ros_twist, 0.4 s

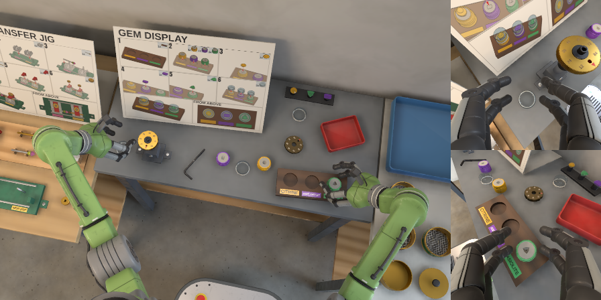R 538 -197 45, 33 60 -73, 87 -49 0, 46, tips 18 -31 147, 18 31 147, -18 31 146, -18 -32 147. L 537 409 71, 43 -36 -82, -64 -77 0, 49, tips 18 32 147, 18 -32 147, -18 -32 147, -18 32 147. Base. Camera 176 41 1301, 30 6 -95, 20 -98 0

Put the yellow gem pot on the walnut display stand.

right_twist: {linear: {x: 0.006, y: 0.033, z: 0.061}, angular: {x: -0.01, y: 0.01, z: -0.07}}
right_gripper: {position: 0.048}
right_thumb: {thumb_x: 0.000, thumb_y: 0.000, thumb_z: 0.000}
right_index: {index_x: 0.000, index_y: 0.000, index_z: 0.000}
right_middle: {middle_x: 0.000, middle_y: 0.000, middle_z: 0.000}
right_ring: {ring_x: 0.000, ring_y: 0.000, ring_z: 0.000}
left_twist: {linear: {x: 0.000, y: 0.000, z: 0.000}, angular: {x: 0.00, y: 0.00, z: 0.00}}
left_gripper: {position: 0.049}
left_thumb: {thumb_x: 0.000, thumb_y: 0.000, thumb_z: 0.000}
left_index: {index_x: 0.000, index_y: 0.000, index_z: 0.000}
left_middle: {middle_x: 0.000, middle_y: 0.000, middle_z: 0.000}
left_ring: {ring_x: 0.000, ring_y: 0.000, ring_z: 0.000}
cmd_vel: {linear: {x: 0.000, y: 0.000}, angular: {z: 0.000}}
